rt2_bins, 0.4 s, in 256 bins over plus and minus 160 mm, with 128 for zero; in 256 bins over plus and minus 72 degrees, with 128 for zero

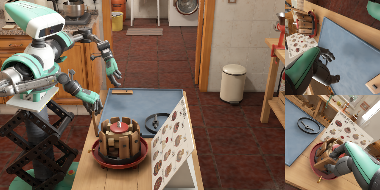R 433 -297 224, 7 8 -99, 98 17 8, 7, tips 15 33 124, 24 55 125, 7 55 125, -10 43 56, -22 42 51. L 426 196 156, 52 28 -81, -7 96 28, 51, tips 15 -14 125, 24 -79 125, 7 -79 125, -10 -40 66, -21 -40 59. Base. Camera 900 -1619 1030, -16 87 -46, 98 18 0

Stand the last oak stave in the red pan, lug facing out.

0 149 103 110 123 129 126 255 128 128 128 128 128 128 128 128 128 128 128 128 128 128 128 110 202 89 102 167 135 122 128 128 128 128 128 128 128 128 128 128 128 128 128 128 128 128 128 128
